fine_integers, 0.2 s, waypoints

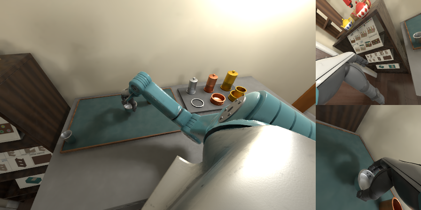R 535 -337 864, 1 0 -100, 98 -17 1, 58, tips 15 9 124, 22 82 125, 4 81 125. L 517 257 1022, 0 0 -100, -100 0 0, 96, tips 15 12 123, 21 -106 124, 4 -106 125. Base. Head -52 45. Camera 130 -64 1335, 44 -55 -71, -79 -62 0
53538,-33711,86386,24023,20174,137,5778,1534,860,12421,2185,8193,12504,438,8083,12535,51655,25686,102176,22213,-22208,6,9600,1519,1200,12309,2117,-10566,12424,410,-10620,12530,0,0,0,-9037,7868

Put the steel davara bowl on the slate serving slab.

53443,-33914,87886,24198,19963,136,4292,1625,2335,12315,2125,7039,12398,462,7327,12411,51645,25685,102179,22213,-22203,10,9600,1519,1200,12309,2117,-10566,12424,410,-10620,12530,0,1,0,-9026,7865
